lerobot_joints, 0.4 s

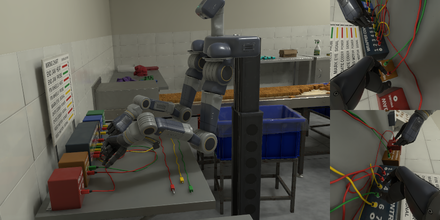R joints -18 26 -19 85 6 -53 -56, 569 75 90, 70 -14 -70, 21 98 1, 11, tips 15 28 124, 15 65 125, 6 43 73, -10 40 65, -22 40 59. L joints 28 21 0 92 39 -75 -110, 564 346 90, 64 34 -69, -41 91 7, 12, tips 15 -28 124, 15 -66 126, 6 -44 73, -10 -41 65, -22 -40 59. Torso joints 646. Base. Camera 407 1492 589, -7 -97 -25, -100 8 -5
{"right_j1.pos": -17.5, "right_j2.pos": 26.2, "right_j3.pos": -19.2, "right_j4.pos": 84.6, "right_j5.pos": 5.8, "right_j6.pos": -53.2, "right_j7.pos": -55.5, "right_grip.pos": 11, "right_thumb_x.pos": 14.9, "right_thumb_y.pos": 28.3, "right_thumb_z.pos": 124.3, "right_index_x.pos": 15.5, "right_index_y.pos": 65.0, "right_index_z.pos": 125.2, "right_middle_x.pos": 6.5, "right_middle_y.pos": 43.4, "right_middle_z.pos": 73.1, "right_ring_x.pos": -9.7, "right_ring_y.pos": 40.5, "right_ring_z.pos": 65.5, "right_little_x.pos": -21.5, "right_little_y.pos": 39.5, "right_little_z.pos": 58.6, "left_j1.pos": 28.3, "left_j2.pos": 20.6, "left_j3.pos": 0.4, "left_j4.pos": 92.0, "left_j5.pos": 38.7, "left_j6.pos": -74.8, "left_j7.pos": -110.0, "left_grip.pos": 12, "left_thumb_x.pos": 15.4, "left_thumb_y.pos": -28.4, "left_thumb_z.pos": 124.5, "left_index_x.pos": 15.4, "left_index_y.pos": -65.9, "left_index_z.pos": 125.6, "left_middle_x.pos": 6.4, "left_middle_y.pos": -44.2, "left_middle_z.pos": 73.1, "left_ring_x.pos": -9.9, "left_ring_y.pos": -40.9, "left_ring_z.pos": 65.3, "left_little_x.pos": -21.9, "left_little_y.pos": -39.5, "left_little_z.pos": 58.5, "t1.pos": 646.4, "forward.pos": 0.0, "left.pos": 0.0, "turn_left.pos": 0.0}

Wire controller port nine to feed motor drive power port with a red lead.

{"right_j1.pos": -17.2, "right_j2.pos": 18.3, "right_j3.pos": -17.7, "right_j4.pos": 95.3, "right_j5.pos": -5.2, "right_j6.pos": -57.6, "right_j7.pos": -46.8, "right_grip.pos": 11, "right_thumb_x.pos": 14.9, "right_thumb_y.pos": 27.7, "right_thumb_z.pos": 124.2, "right_index_x.pos": 15.7, "right_index_y.pos": 64.9, "right_index_z.pos": 125.2, "right_middle_x.pos": 6.4, "right_middle_y.pos": 43.8, "right_middle_z.pos": 73.3, "right_ring_x.pos": -9.7, "right_ring_y.pos": 40.5, "right_ring_z.pos": 66.5, "right_little_x.pos": -20.7, "right_little_y.pos": 39.6, "right_little_z.pos": 59.2, "left_j1.pos": 24.4, "left_j2.pos": 12.2, "left_j3.pos": 0.6, "left_j4.pos": 102.6, "left_j5.pos": 24.8, "left_j6.pos": -65.7, "left_j7.pos": -90.8, "left_grip.pos": 12, "left_thumb_x.pos": 15.9, "left_thumb_y.pos": -27.8, "left_thumb_z.pos": 124.7, "left_index_x.pos": 14.8, "left_index_y.pos": -65.2, "left_index_z.pos": 124.8, "left_middle_x.pos": 6.4, "left_middle_y.pos": -43.2, "left_middle_z.pos": 74.1, "left_ring_x.pos": -10.2, "left_ring_y.pos": -39.8, "left_ring_z.pos": 65.8, "left_little_x.pos": -21.7, "left_little_y.pos": -39.6, "left_little_z.pos": 58.8, "t1.pos": 646.5, "forward.pos": 0.1, "left.pos": 0.0, "turn_left.pos": 0.0}
